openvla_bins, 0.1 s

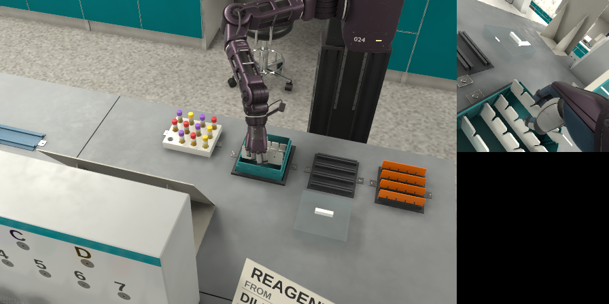R 104 20 1523, 10 64 76, -5 77 -64, 10, tips 12 29 104, 20 53 105, 5 50 103, -9 34 53, -18 33 49. Base. Camera 1158, -1 -70 -72

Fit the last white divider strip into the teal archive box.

128 125 125 128 128 128 61 129 127 128 127 128 128 128 129 129 128 128 129 128 128 128 128 128 128
